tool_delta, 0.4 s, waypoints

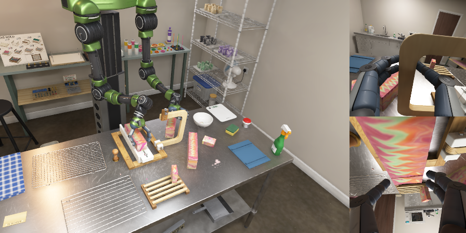R -124 946 1053, 24 88 -42, 87 0 49, 76, tips 0 -47 145, 12 46 147, -12 46 147. L 125 867 1216, 49 0 -87, -87 -7 -49, 29, tips 0 23 145, 12 -23 146, -12 -23 146. Base. Camera 1078, 5 58 81, 100 -8 0

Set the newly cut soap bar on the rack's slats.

R510500518500500500491t500508500i500495499m500494499 L501500499500500500485t500477491i500520492m500520492 B500500500
